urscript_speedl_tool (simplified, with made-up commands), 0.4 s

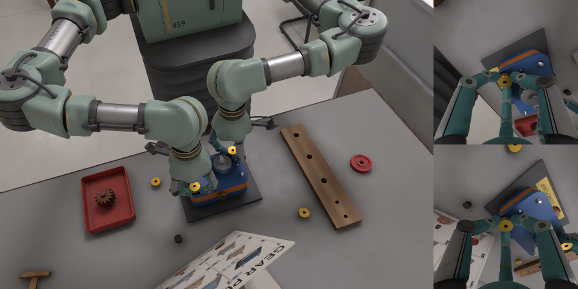R -82 671 372, 1 100 -1, 77 0 64, 21, tips 0 -19 145, 17 8 145, -15 9 145. L 10 671 473, 0 100 0, 37 0 -93, 20, tips 0 17 145, 16 -11 146, -17 -7 145. Base. Camera 763, -4 80 59, 100 5 0

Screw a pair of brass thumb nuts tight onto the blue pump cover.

right: speedl(in_tool([0.001, 0.000, 0.000, 0.00, 0.00, 0.33]), a=5)
right: rq_move(246)
right: set_thumb([0.000, 0.009, -0.005])
right: set_index([-0.015, -0.004, -0.011])
right: set_middle([0.010, -0.008, -0.008])
left: speedl(in_tool([0.000, -0.002, -0.001, -0.01, -0.02, 0.33]), a=5)
left: rq_move(247)
left: set_thumb([0.000, -0.009, -0.005])
left: set_index([-0.010, 0.014, -0.012])
left: set_middle([0.015, 0.003, -0.009])
set_base([0.000, 0.000, 0.000])
